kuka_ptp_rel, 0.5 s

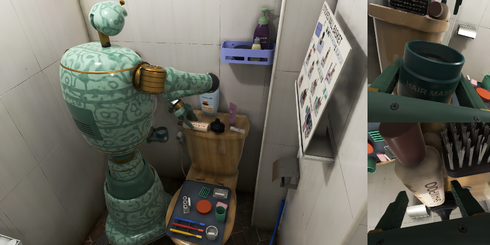R joints 76 24 -117 106 103 -132 -141, 363 -221 345, 11 -64 -76, 97 23 -5, 69. L joints -7 -2 -17 61 137 -65 53, 287 -42 238, 46 -89 0, -89 -46 -1, 76. Torso joints 325. Base. Camera -608 -885 1228, 64 49 -60, 56 -83 -7

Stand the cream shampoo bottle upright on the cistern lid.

R: PTP_REL {A1 -1.92, A2 1.62, A3 0.59, A4 -1.16, A5 -3.97, A6 1.63, A7 -2.98}
L: GRIP(65.9)
